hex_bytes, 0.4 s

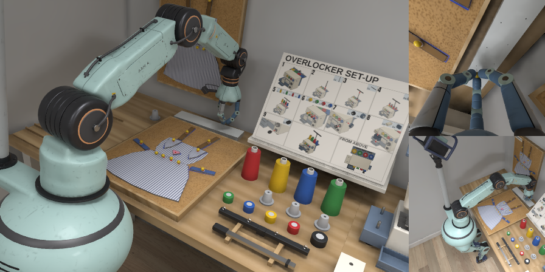R 138 624 1246, 0 100 -1, 53 1 85, 6, tips 0 -10 147, 10 6 146, -9 5 147. Base. Camera 668, 5 49 87, 100 -9 0

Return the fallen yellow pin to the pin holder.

8008027DD800800800FFF800800800800800800800800800800800800
